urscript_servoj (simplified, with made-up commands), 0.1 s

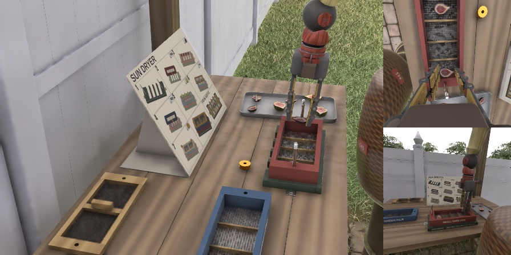R joints 3 1 35 128 -6 12 -67, 381 -24 94, 8 -3 -100, 94 -33 8, 41. Torso joints 283. Camera 737 1114 672, -4 -88 -47, -100 6 -2
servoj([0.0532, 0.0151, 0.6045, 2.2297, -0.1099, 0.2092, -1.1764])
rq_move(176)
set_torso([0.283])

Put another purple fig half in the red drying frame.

servoj([0.0573, 0.0424, 0.6343, 2.2101, -0.1372, 0.1735, -1.1443])
rq_move(180)
